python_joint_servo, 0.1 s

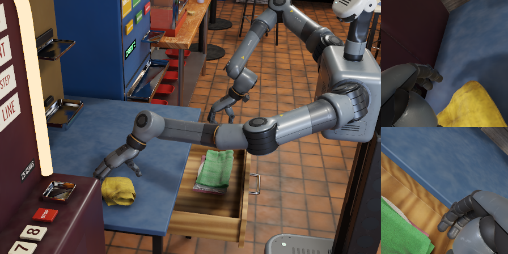R joints 105 71 -120 121 -121 45 -96, 467 -157 808, -12 -1 -99, 99 4 -12, 38, tips 17 19 123, 26 74 125, 6 74 124, -15 74 121. L joints 67 46 -71 61 48 -63 73, 771 318 831, -1 1 -100, -84 -55 0, 96, tips 17 25 116, 30 -118 116, 6 -119 118, -19 -119 114. Torso joints 571. Base. Camera 403 1497 1705, 10 -87 -48, -99 -14 3
right.servo_j([1.825, 1.243, -2.086, 2.116, -2.109, 0.786, -1.682])
right.gripper.move(0.038)
right.move_thumb(0.017, 0.019, 0.123)
right.move_index(0.026, 0.074, 0.125)
right.move_middle(0.006, 0.074, 0.124)
right.move_ring(-0.015, 0.074, 0.121)
left.servo_j([1.161, 0.803, -1.246, 1.063, 0.833, -1.102, 1.274])
left.gripper.move(0.096)
left.move_thumb(0.017, 0.025, 0.116)
left.move_index(0.030, -0.118, 0.116)
left.move_middle(0.006, -0.119, 0.118)
left.move_ring(-0.019, -0.119, 0.114)
torso.move(0.571)
base.move(0.000, 0.000, 0.000)

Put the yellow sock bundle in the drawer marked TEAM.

right.move_index(0.026, 0.075, 0.125)
left.servo_j([1.154, 0.794, -1.249, 1.051, 0.826, -1.091, 1.277])
left.move_index(0.031, -0.118, 0.116)
left.move_middle(0.006, -0.119, 0.117)
left.move_ring(-0.019, -0.119, 0.113)
